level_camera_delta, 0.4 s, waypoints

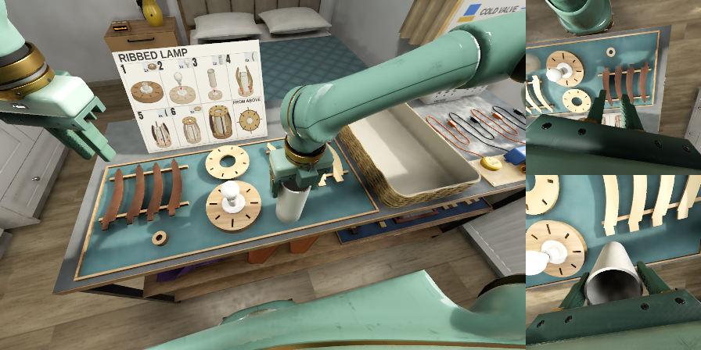R 71 391 238, 0 100 1, 97 0 23, 81. L -277 247 221, 0 100 1, -99 0 12, 26. Base. Camera 522, 0 82 58, 100 0 0

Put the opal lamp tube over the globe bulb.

R500494500500500501479 L500500500 B500500500
